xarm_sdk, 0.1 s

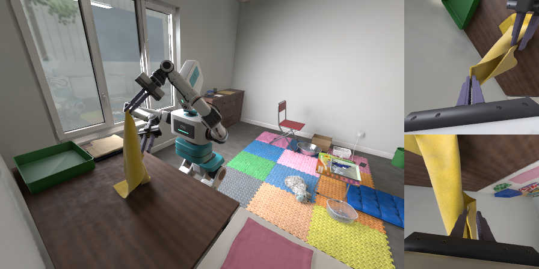R 481 61 1024, 69 63 -35, -57 78 27, 28. L 544 77 1261, 75 -16 -64, -56 38 -74, 5. Base. Camera 879 779 1478, -70 -58 -41, -65 76 3
right.set_servo_cartesian([480.9, 61.0, 1023.8, 142.3, 63.7, -178.4])
right.set_gripper_position(186)
left.set_servo_cartesian([544.4, 76.9, 1260.6, -131.1, 11.5, -111.6])
left.set_gripper_position(31)
base.move(0.0, 0.0, 0.0)

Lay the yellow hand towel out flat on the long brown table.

right.set_servo_cartesian([488.9, 66.6, 1019.8, 142.1, 63.8, -178.7])
left.set_servo_cartesian([544.3, 76.9, 1261.2, -130.9, 11.5, -111.6])
left.set_gripper_position(34)
base.move(-0.1, 0.0, 0.0)
